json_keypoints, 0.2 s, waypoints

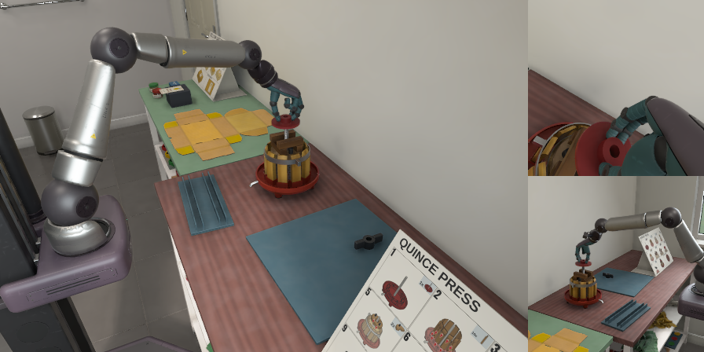R 686 192 249, 0 0 -100, 100 -9 0, 28, tips 15 22 124, 23 64 125, 6 66 125, -10 42 56, -22 41 51. Base. Camera 210 -824 736, 30 79 -53, 92 -39 -5
{"arm": {"points": [685.8, 191.0, 369.3, 661.8, 193.7, 249.4, 709.4, 189.5, 249.3], "thumb": [15.2, 22.4, 124.2], "index": [23.4, 64.3, 125.1], "middle": [5.7, 66.0, 125.2], "ring": [-10.1, 42.3, 56.1], "little": [-21.8, 41.5, 51.2]}, "base": [0.0, 0.0, 0.000]}

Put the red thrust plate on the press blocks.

{"arm": {"points": [685.8, 191.6, 366.4, 669.3, 192.1, 246.4, 702.4, 189.2, 246.4], "thumb": [16.2, 40.6, 119.7], "index": [22.0, 55.4, 122.2], "middle": [5.6, 56.1, 121.2], "ring": [-10.6, 41.8, 56.7], "little": [-21.4, 41.5, 51.2]}, "base": [0.0, 0.2, 0.000]}
